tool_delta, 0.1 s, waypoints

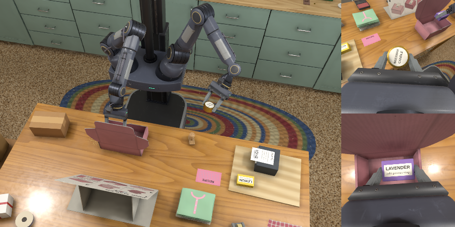R -311 1512 964, -11 85 -52, -98 0 21, 85. L 184 1399 1029, -54 64 -55, -71 0 70, 56. Base. Camera 1627, -1 82 58, 100 1 0

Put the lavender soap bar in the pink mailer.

R495500518500500500495 L500500500500500500497 B499500500
